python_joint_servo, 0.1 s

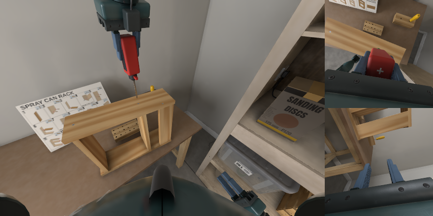R joints -52 7 19 112 -46 51 -34, 251 -249 125, 87 49 1, 0 -1 100, 40. L joints 136 20 -106 84 -65 98 -85, 470 104 537, 23 17 -96, 61 -79 1, 42. Torso joints 480. Base. Head 0 42. Camera 113 0 634, 74 0 -67, 0 -100 0
right.servo_j([-0.906, 0.115, 0.330, 1.962, -0.802, 0.897, -0.587])
right.gripper.move(0.040)
left.servo_j([2.380, 0.348, -1.853, 1.460, -1.126, 1.718, -1.477])
left.gripper.move(0.042)
torso.move(0.480)
base.move(0.000, 0.000, 0.000)
head.move(-0.001, 0.735)

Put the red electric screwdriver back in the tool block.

right.servo_j([-0.905, 0.116, 0.329, 1.961, -0.803, 0.897, -0.587])
left.servo_j([2.381, 0.348, -1.852, 1.460, -1.126, 1.719, -1.477])
left.gripper.move(0.032)
